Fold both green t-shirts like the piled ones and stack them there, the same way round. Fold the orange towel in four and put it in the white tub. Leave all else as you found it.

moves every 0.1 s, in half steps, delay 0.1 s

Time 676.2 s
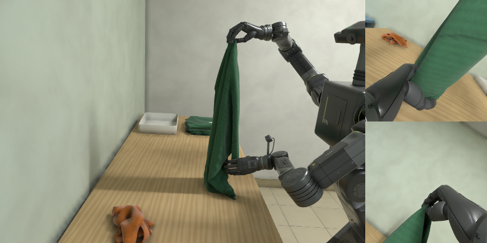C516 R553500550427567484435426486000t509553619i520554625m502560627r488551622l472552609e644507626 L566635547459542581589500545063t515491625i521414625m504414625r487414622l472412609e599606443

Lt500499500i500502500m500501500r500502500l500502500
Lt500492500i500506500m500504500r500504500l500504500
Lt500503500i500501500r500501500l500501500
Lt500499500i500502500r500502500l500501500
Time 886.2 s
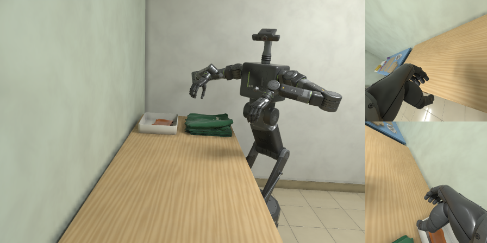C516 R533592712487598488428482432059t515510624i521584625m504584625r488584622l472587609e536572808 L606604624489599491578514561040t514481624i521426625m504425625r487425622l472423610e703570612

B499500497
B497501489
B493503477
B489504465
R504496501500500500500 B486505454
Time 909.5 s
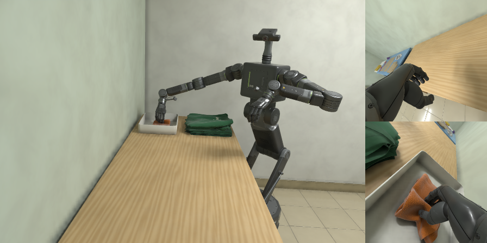C516 R469658774498600505496505400013t519533625i520563626m504561625r488559622l473560609e539583803 L606604624489599491578514561040t514481624i521426625m504425625r487425622l472423610e704570612

R502498505t495494499i501503499m500506500r500506500l500507500
R502498505t497497499i501501499r500503500l500503500
R502498507t499493499i500506500m501508500r500506500l500506500
R502498507t500496500m500504500r500504500l500503500
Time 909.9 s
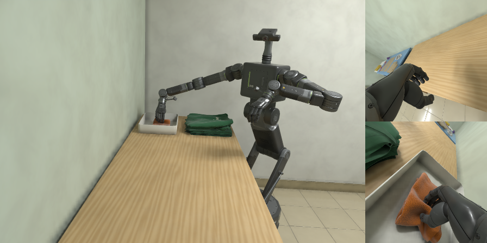C516 R469658776498600505495505400023t512527624i522565625m504566625r488565622l473567609e539583804 L606604624489599491578514561040t514481624i521426625m504425625r487425622l472423610e704570612

R502498507t502496500i500508500m500505500r500506500l500506500
R502498505t503498501i500505500m500503500r500505500
R502498505t502497500i500506500m500504500r500506500l500506500
R502498505i499503500
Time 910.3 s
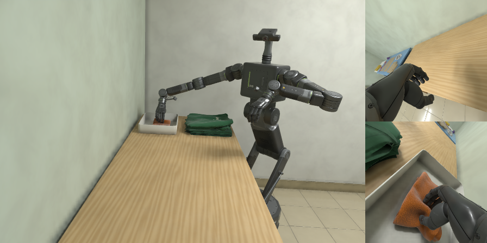C516 R469658777498600505495505400035t514522624i522572625m504571625r488571622l472573609e539583804 L606604624489599491578514561040t514481624i521426625m504425625r487425622l472423610e704570612

R502498507t501495500i499504500m500505500r500505500l500506500
R502498507t500497500i500502500r500503500l500503500
R502498505t500494500i500505500m500507500r500505500l500505500
R502498505t500497500i500503500m500505500r500502500l500502500
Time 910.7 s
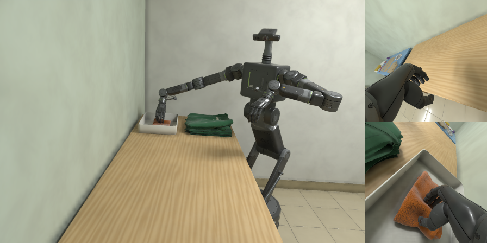C516 R469658779498600505496505400043t515518624i521576625m504576625r488576622l472579610e539583804 L606604624489599491578514561040t514481624i521426625m504425625r487425622l472423610e704570612

R502498507t500494500i500507500m500509500r500506500l500506500
R502498507t500498500i500504500m500505500r500503500l500503500
R500498506t500494500i500509500m500509500r500507500l500506500
R501494504
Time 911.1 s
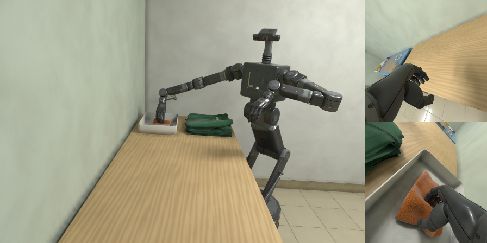C516 R469658780498600505496505400055t515513624i521582625m504584625r488581622l472584610e539583804 L606604624489599491578514561040t514481624i521426625m504425625r487425622l472423610e704570612

R501474503i500506500
R501452503i500501500
R503440503i500497500m500497500e504466542
R504436501m500496500
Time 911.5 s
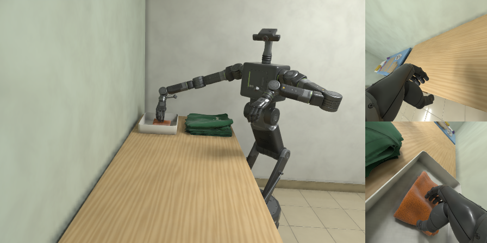C516 R469653781498600506496505400066t515509624i521589625m504590625r487586622l472588610e540581808 L606604624489599491578514561040t514481624i521426625m504425625r487425622l472423610e704570612

R506424502497502501500m500496500
R508414503495504502500
R508408503494504504500
R510406501496504505500
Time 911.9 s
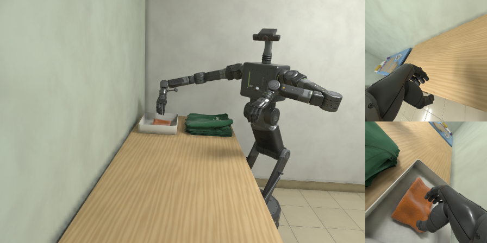C516 R470638782497600504494504400062t515509624i521586625m504586625r487586622l472588610e542573818 L606604624489599491578514561040t514481624i521426625m504425625r487425622l472423610e704570612

R510406501496504505500
R508414503496502505500
R504444499
R503478499
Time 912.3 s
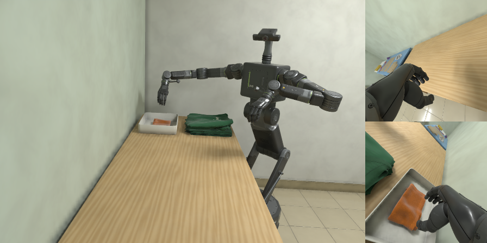C516 R471620782493600501492501400062t515509624i521586625m504586625r487586622l472588610e546565826 L606604624489599491578514561040t514481624i521426625m504425625r487425622l472423610e704570612

R501498498498500499500
hold
hold
R525488477498510499500
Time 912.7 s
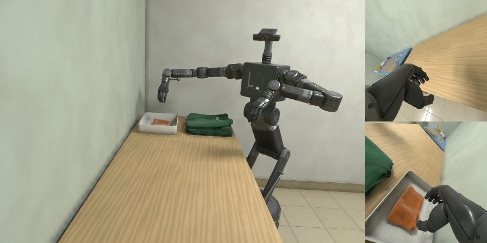C516 R471617782493600500492500400062t515509624i521586625m504586625r487586622l472588610e547564827 L606604624489599491578514561040t514481624i521426625m504425625r487425622l472423610e704570612

R547478455498520499500
R562472445496526501500
R562472445494526500500
R560474445494526500500
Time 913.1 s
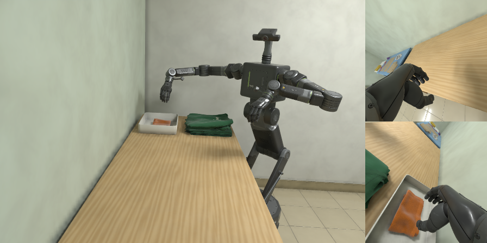C516 R479614775493600500480498402062t515509624i521586625m504586625r487586622l472588610e552559834 L606604624489599491578514561040t514481624i521426625m504425625r487425622l472423610e704570612

R555476447494524500500
R535484466496514499500
hold
R501498496
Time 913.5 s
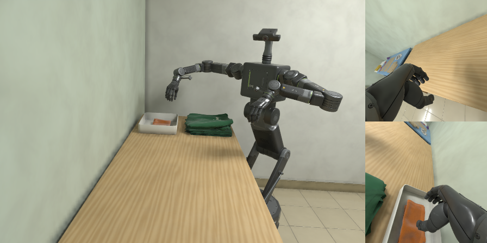C516 R489609765493600497465495407062t515509624i521586625m504586625r487586622l472588610e557551839 L606604624489599491578514561040t514481624i521426625m504425625r487425622l472423610e704570612

hold
hold
hold
R488520509500496500500t500503500i500496500m500497500r500497500l500498500
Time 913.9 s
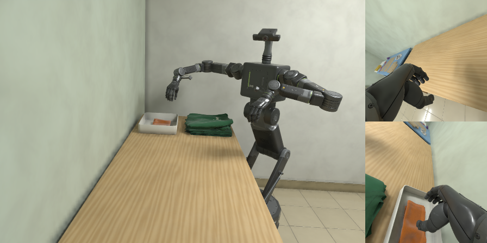C516 R489609765493600497465495407062t515509624i521586625m504586625r487586622l472588610e557552839 L606604624489599491578514561040t514481624i521426625m504425625r487425622l472423610e704570612

R477542517501494498500t501505500m500499500r500494500l500494500
R471554522501492498500t501518499i500490500m500495500
R471554522501492498500t500504500i500496500r500497500l500498499
R471552522501492498500t500504500i500495500m500495500r500495500l500497499
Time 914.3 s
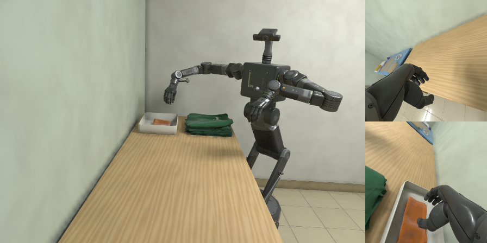C516 R485618769494600497469495405048t515518624i521579625m504583625r488581622l472582610e555555837 L606604624489599491578514561040t514481624i521426625m504425625r487425622l472423610e704570612

R471550522503492499500t500501500i500495500m500495500r500495500l500496500
R472550520502492501500m500495500r500495500l500494500
R474550519500492500500t500503500i500496500m500495500r500495500l500494500
R480542514501494498500t500503500i500496500m500495500r500495500l500495500e486522478
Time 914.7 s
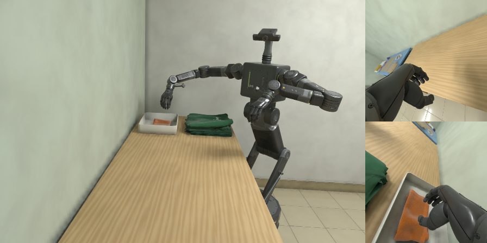C516 R478629773496600497475496403040t515520624i521574625m504577625r488576622l472577609e551563832 L606604624489599491578514561040t514481624i521426625m504425625r487425622l472423610e704570612

R486532510503496499500i500496500m500495500r500494500l500495500
R489526507t500503500i500496500m500495500
R492528506502498501500t500503500i500496500m500495500r500495500l500496500
R492528506500496500500t500503500i500497500m500495500
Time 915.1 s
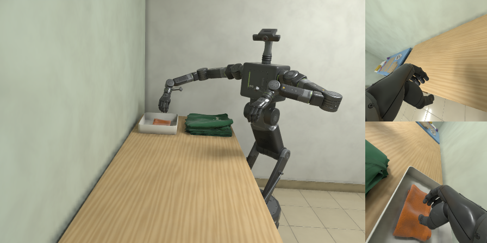C516 R475637776497600498477497403032t515523624i521569625m504571625r488569622l472571609e548567828 L606604624489599491578514561040t514481624i521426625m504425625r487425622l472423610e704570612

R492530506501496498500t500503500i500496500m500495500r500496500l500496500
R490528505t500503500m500496500
R490528505503498499500t500503500i500496500m500496500r500496500l500496500
R492528506t500504500m500497500
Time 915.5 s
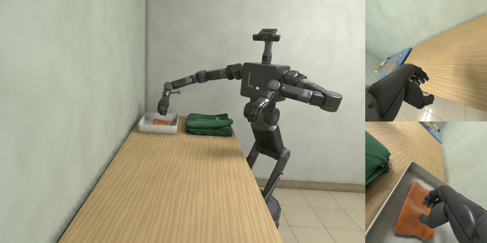C516 R473644777498600498479498402023t515526624i521565625m504565625r488565622l472567609e546572824 L606604624489599491578514561040t514481624i521426625m504425625r487425622l472423610e704570612

R492528506500496500500
R494526504t500501500
R500524500t500509498i500495499m500497499
R503524499t499500500i500501500m500499500
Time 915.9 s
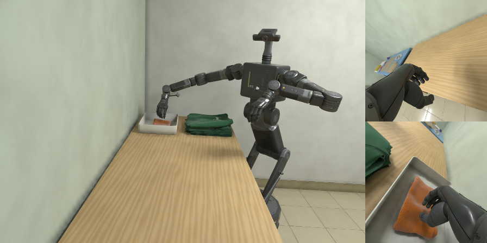C516 R471650778498600498482498402018t516529624i521563625m504563625r488563622l472565609e544576819 L606604624489599491578514561040t514481624i521426625m504425625r487425622l472423610e704570612

R503524499t500503500i500499500
R500518500t500499500i500501500m500501500r500501500
R500514500t500498500i500502500m500503500r500503500l500502500
R500510500t500495500i500504500m500504500r500504500l500503500
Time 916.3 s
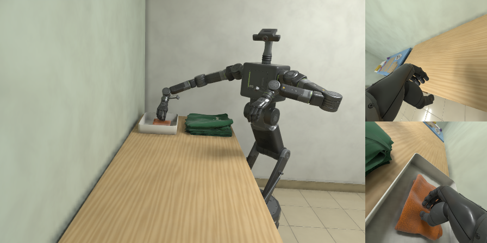C516 R471655778498600498481498402014t515533624i521561625m504562625r488563622l472565609e544579817 L606604624489599491578514561040t514481624i521426625m504425625r487425622l472423610e704570612

R503510499t500495501
R503508499t500495501i500504501m500504501r500503500l500504500
R503508499i500504500m500504500r500503500
R501510498t500497500i500504500m500504500r500503500l500504500
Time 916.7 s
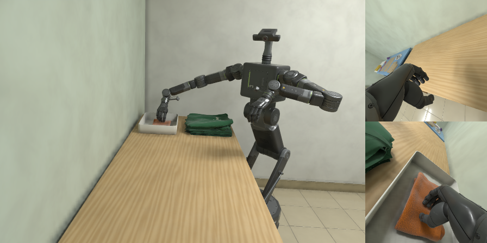C516 R471657778498600498481498402024t515527624i521566625m504566625r488567622l472569609e544581816 L606604624489599491578514561040t514481624i521426625m504425625r487425622l472423610e704570612

R500510500i500502500m500502500l500501500
Rt500496500i500503500m500503500r500503500l500503500
R503500499
Rt500496500
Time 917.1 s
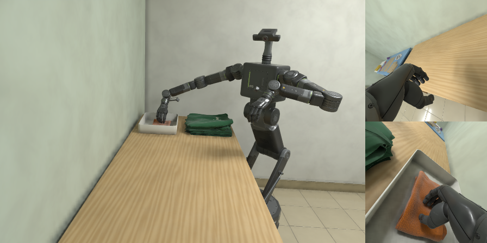C516 R471659778498600498481498402030t515524624i521569625m504570625r488570622l472572609e543582814 L606604624489599491578514561040t514481624i521426625m504425625r487425622l472423610e704570612

Rt500496500i500503500m500502500r500502500l500502500
Rt500495500i500504500m500503500r500502500l500503500
Rt500495500
hold
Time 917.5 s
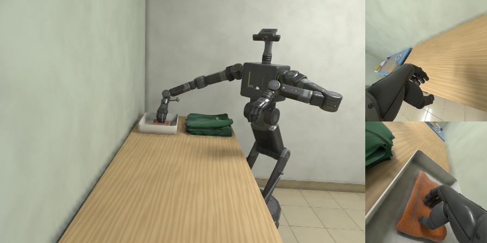C516 R472659778498600498481498402037t515521624i521573625m504572625r488573622l472575609e544582814 L606604624489599491578514561040t514481624i521426625m504425625r487425622l472423610e704570612

Rt500495500i500503500m500503500r500503500l501502500
hold
hold
R500500500t501498500i500502501l500501500
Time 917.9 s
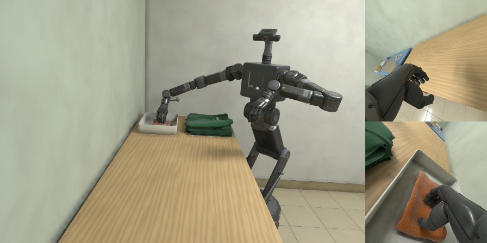C516 R472659778498600498481498402043t515517624i521575625m504575625r487576622l473577609e544582814 L606604624489599491578514561040t514481624i521426625m504425625r487425622l472423610e704570612

hold
Rt500501500r500498500l500499500
Rt500506500i500498500m500499500r500495500l500495500
Rt500511499i500495499m500498500
R503486499t500508499i500496499r500496500l500496500
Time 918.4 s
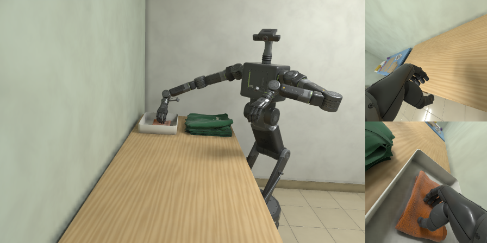C516 R471659778498600498481498402043t515517624i521576626m504575625r487574622l473576609e543582814 L606604624489599491578514561040t514481624i521426625m504425625r487425622l472423610e704570612

R503462499m500498500r500497500l500497500
R502444501t500500501m500499500l500499500
R500438500t500496501i500501500m500501500r500502500l500502500
R502436501t500491501i500505501m500505501r500508500l500508500
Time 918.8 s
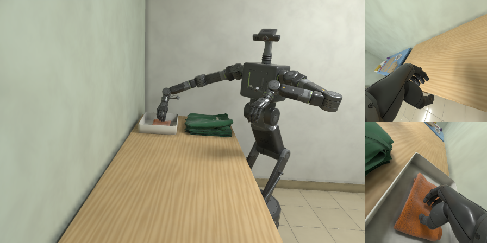C516 R471653778498600498481498402032t515525623i521572625m504573625r488570622l473572609e544579818 L606604624489599491578514561040t514481624i521426625m504425625r487425622l472423610e704570612

R501430504502496501500t500491500i500506500m500506500r500509500l500509500
R500426506503494503500t500494500i500505500m500504500l500506500
R502428507501492504500t500495500i500505500m500504500r500505499l500505500
R501426509501492503500t500496500e505464517
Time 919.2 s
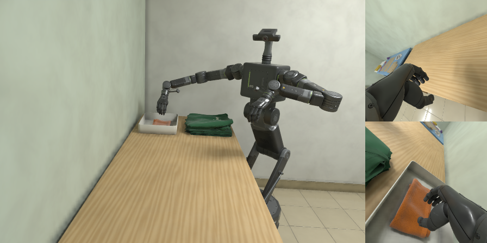C516 R471639779497600500484499401047t515516624i521577625m504578625r487578622l473580609e545572823 L606604624489599491578514561040t514481624i521426625m504425625r487425622l472423610e704570612

R501426509501492503500t500495500i500505500m500504500r500505500l500505500
R501428509501494503500t500496500m500504500
R501428509501494503500t500496500i500504500m500505500r500505500
R502442507501494503500t500497500m500503500r500503500l500502500
